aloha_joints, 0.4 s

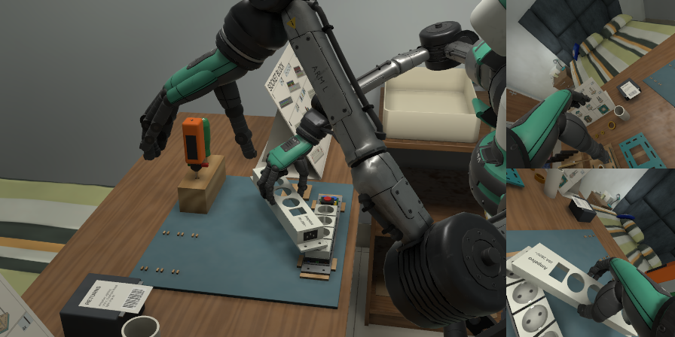R joints 87 72 -100 116 66 -40 23, 477 -217 105, 3 0 -100, 86 52 2, 54, tips 15 12 125, 24 81 125, 7 81 125, -10 42 56, -22 42 51. L joints 93 56 -43 98 72 -105 31, 496 299 462, 0 -1 -100, -100 0 0, 96, tips 15 12 123, 21 -106 124, 4 -106 125, -13 -107 122, -28 -104 102. Torso joints 298. Base. Camera 287 948 775, 20 -87 -45, -98 -20 -3
[1.632, 0.985, -0.757, 1.710, 1.252, -1.840, 0.540, 1.00, 0.015, 0.012, 0.123, 0.021, -0.106, 0.124, 0.004, -0.106, 0.125, -0.013, -0.107, 0.122, -0.028, -0.104, 0.102, 1.522, 1.257, -1.745, 2.028, 1.149, -0.693, 0.394, 0.56, 0.015, 0.012, 0.125, 0.024, 0.081, 0.125, 0.007, 0.081, 0.125, -0.010, 0.042, 0.056, -0.022, 0.042, 0.051, 0.298, 0.000, 0.000, 0.000]

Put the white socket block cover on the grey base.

[1.632, 0.985, -0.757, 1.710, 1.252, -1.839, 0.540, 1.00, 0.015, 0.012, 0.123, 0.021, -0.106, 0.124, 0.004, -0.106, 0.125, -0.013, -0.107, 0.122, -0.028, -0.104, 0.102, 1.508, 1.284, -1.711, 1.941, 1.709, -0.688, -0.437, 0.41, 0.018, 0.050, 0.115, 0.023, 0.062, 0.122, 0.006, 0.063, 0.120, -0.011, 0.043, 0.056, -0.022, 0.042, 0.051, 0.298, 0.000, 0.000, 0.000]
